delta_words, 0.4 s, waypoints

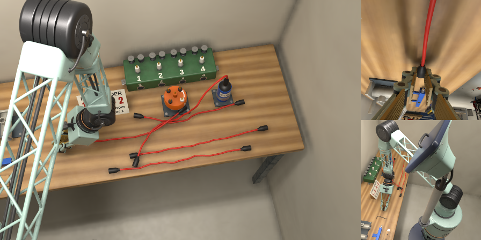R -482 1394 455, -65 75 -11, 17 -1 -99, 19. Base. Camera 1438, 0 93 37, 100 0 0

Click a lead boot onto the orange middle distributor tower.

R left 28 down 7 away 6 cw 1 tipleft 1 close 19 B500500500
